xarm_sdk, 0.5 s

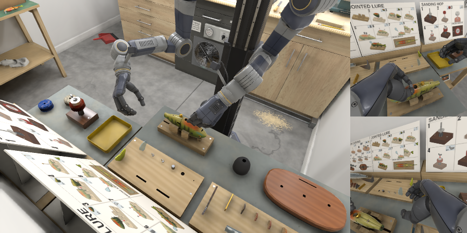R 482 -181 986, 0 75 -67, 100 0 0, 38, tips 15 20 124, 21 73 125, 4 73 125, -13 74 121, -28 76 110. L 415 16 985, 0 -55 -83, -100 1 0, 1, tips 15 -35 124, 16 -58 126, 6 -44 66, -10 -42 59, -22 -40 53. Base. Camera 878 237 1569, -56 -35 -75, -55 84 2
right.set_servo_cartesian([481.7, -181.0, 986.0, 180.0, -48.2, 89.9])
right.set_gripper_position(338)
right.move_thumb(14.8, 20.1, 124.2)
right.move_index(21.3, 73.0, 125.5)
right.move_middle(4.1, 73.4, 125.2)
right.move_ring(-12.6, 73.7, 121.5)
right.move_little(-28.0, 75.8, 109.7)
left.set_servo_cartesian([414.9, 16.3, 984.7, -180.0, -33.4, -90.4])
left.set_gripper_position(5)
left.move_thumb(14.9, -35.2, 124.5)
left.move_index(15.7, -57.6, 126.4)
left.move_middle(6.5, -43.9, 66.3)
left.move_ring(-9.6, -41.5, 58.5)
left.move_little(-21.6, -40.3, 53.3)
base.move(0.0, 0.0, 0.0)

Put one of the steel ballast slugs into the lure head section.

right.set_servo_cartesian([481.6, -181.1, 986.0, 180.0, -48.2, 89.9])
right.set_gripper_position(340)
right.move_thumb(14.8, 19.6, 124.2)
right.move_middle(3.8, 73.4, 125.3)
right.move_ring(-12.4, 72.9, 121.4)
right.move_little(-27.9, 75.9, 109.7)
left.set_servo_cartesian([414.8, 23.3, 978.7, -180.1, -47.6, -90.1])
left.set_gripper_position(0)
left.move_thumb(15.3, -43.1, 122.1)
left.move_index(16.6, -49.4, 124.0)
left.move_middle(6.4, -43.9, 67.0)
left.move_ring(-9.7, -41.7, 58.3)
left.move_little(-21.3, -40.2, 54.0)
base.move(-0.2, -0.2, 0.0)
